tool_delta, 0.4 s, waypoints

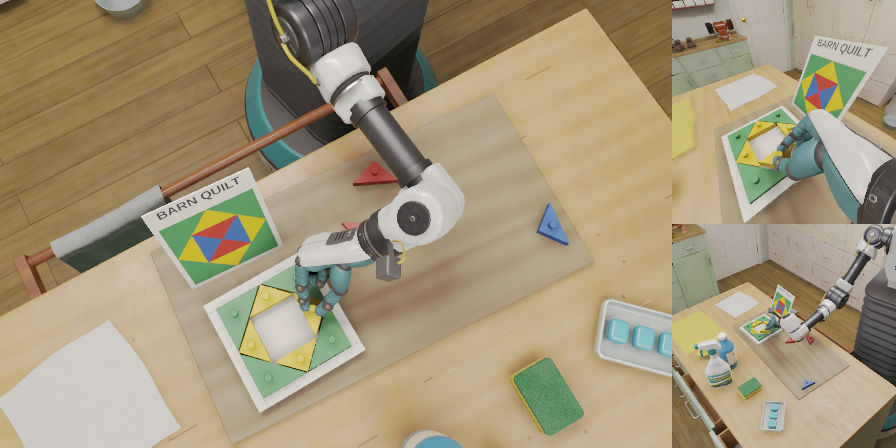R -36 906 115, -23 74 -63, -94 1 34, 2, tips 15 33 125, 16 55 126, 6 45 63, -10 43 56, -22 42 51. Base. Camera 1850, 0 97 25, 100 0 0

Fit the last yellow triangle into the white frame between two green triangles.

R495501505500501500498t501510497i502490496m500500500r500500500l501500500 B500500500
